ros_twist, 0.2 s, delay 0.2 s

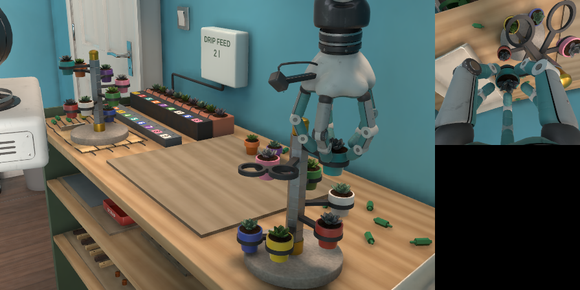R 586 -221 251, 9 7 -99, 80 59 12, 51, tips 0 -33 147, 31 -11 146, 20 27 147, -19 27 147, -31 -10 147. Camera 160 -844 504, 33 89 -33, 94 -35 0

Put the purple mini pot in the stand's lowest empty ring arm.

twist: {linear: {x: 0.010, y: 0.048, z: 0.182}, angular: {x: 0.00, y: 0.00, z: 0.00}}
gripper: {position: 0.054}
thumb: {thumb_x: 0.000, thumb_y: 0.000, thumb_z: 0.000}
index: {index_x: 0.000, index_y: 0.000, index_z: 0.000}
middle: {middle_x: 0.000, middle_y: 0.000, middle_z: 0.000}
ring: {ring_x: 0.000, ring_y: 0.000, ring_z: 0.000}
little: {little_x: 0.000, little_y: 0.000, little_z: 0.000}
